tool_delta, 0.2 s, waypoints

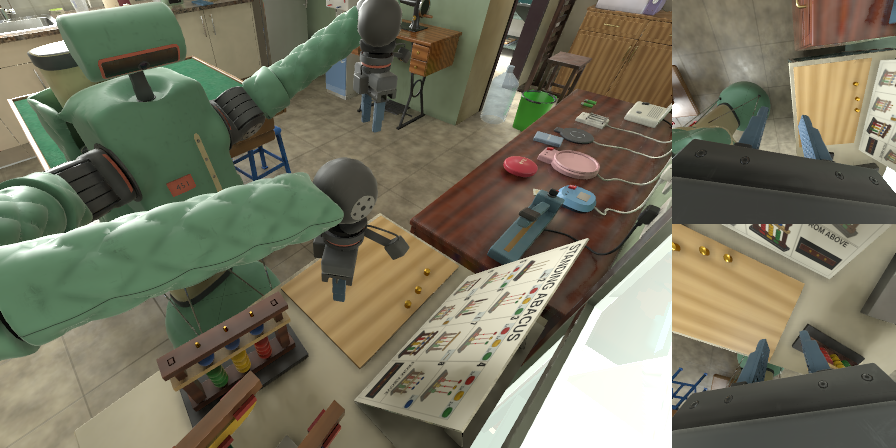R 10 476 336, -1 100 0, -18 0 -98, 44. L 85 363 721, 0 100 0, 41 0 -91, 44. Camera 675, 0 70 71, 100 0 0

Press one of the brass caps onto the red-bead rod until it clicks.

R551466523501500536500 L500500500
